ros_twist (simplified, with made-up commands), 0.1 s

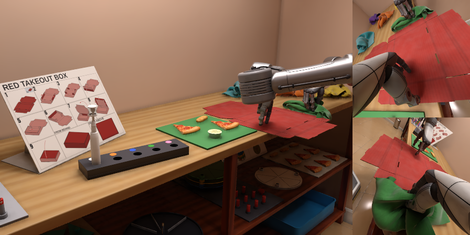R 536 -231 907, 0 0 -100, 33 94 0, 0, tips 16 38 135, 25 54 136, 6 54 136, -11 51 132. L 571 123 906, -6 18 -98, -34 92 19, 46, tips 12 -8 133, 16 -94 134, 7 -47 80, -11 -43 72. Base. Camera -224 1346 1360, 71 -64 -30, -67 -74 0

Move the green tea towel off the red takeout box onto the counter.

right_twist: {linear: {x: 0.000, y: 0.000, z: 0.000}, angular: {x: 0.00, y: 0.00, z: 0.00}}
right_gripper: {position: 0.000}
right_thumb: {thumb_x: 0.000, thumb_y: 0.000, thumb_z: 0.000}
right_index: {index_x: 0.000, index_y: 0.000, index_z: 0.000}
right_middle: {middle_x: 0.000, middle_y: 0.000, middle_z: 0.000}
right_ring: {ring_x: 0.000, ring_y: 0.000, ring_z: 0.000}
left_twist: {linear: {x: 0.000, y: 0.000, z: 0.000}, angular: {x: 0.00, y: 0.00, z: 0.00}}
left_gripper: {position: 0.048}
left_thumb: {thumb_x: 0.000, thumb_y: 0.000, thumb_z: 0.000}
left_index: {index_x: 0.000, index_y: 0.000, index_z: 0.000}
left_middle: {middle_x: 0.000, middle_y: 0.000, middle_z: 0.000}
left_ring: {ring_x: 0.000, ring_y: 0.000, ring_z: 0.000}
cmd_vel: {linear: {x: 0.000, y: 0.000}, angular: {z: 0.00}}
